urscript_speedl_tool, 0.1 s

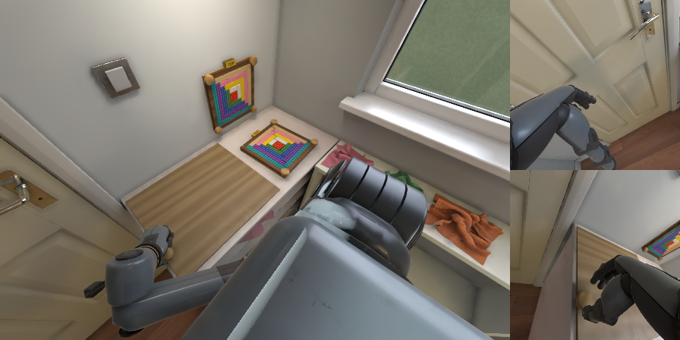R -272 584 169, 1 100 0, -28 0 96, 43, tips 17 17 124, 26 77 125, 6 77 125, -13 40 67. L -643 404 -155, 0 100 0, 77 0 -64, 96, tips 17 13 122, 29 -106 123, 6 -107 125, -18 -107 121. Base. Head -50 51. Camera 640, 0 78 63, 100 0 0

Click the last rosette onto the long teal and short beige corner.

speedl(in_tool([0.000, 0.000, 0.000, 0.00, 0.00, 0.00]), a=5) # right
rq_move(139) # right
set_thumb([0.000, 0.000, 0.000]) # right
set_index([0.000, 0.000, 0.000]) # right
set_middle([0.000, 0.000, 0.000]) # right
set_ring([0.000, 0.000, 0.000]) # right
speedl(in_tool([0.000, 0.000, 0.000, 0.00, 0.00, 0.00]), a=5) # left
rq_move(0) # left
set_thumb([0.000, 0.000, 0.000]) # left
set_index([0.000, 0.000, 0.000]) # left
set_middle([0.000, 0.000, 0.000]) # left
set_ring([0.000, 0.000, 0.000]) # left
set_base([0.000, 0.000, 0.00])
set_head([0.00, 0.00])
